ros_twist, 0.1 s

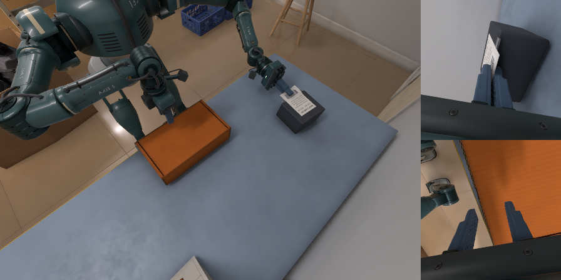R 417 -69 915, 6 1 -100, 100 -4 6, 40. L 606 355 859, 98 -12 -14, -14 2 -99, 3. Base. Camera 815 -220 1476, -37 31 -88, 66 75 -1

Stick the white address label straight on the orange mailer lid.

right_twist: {linear: {x: 0.000, y: 0.000, z: 0.000}, angular: {x: 0.00, y: 0.00, z: 0.00}}
right_gripper: {position: 0.040}
left_twist: {linear: {x: 0.080, y: -0.011, z: 0.002}, angular: {x: 0.00, y: 0.00, z: 0.00}}
left_gripper: {position: 0.000}
cmd_vel: {linear: {x: 0.000, y: 0.000}, angular: {z: 0.00}}
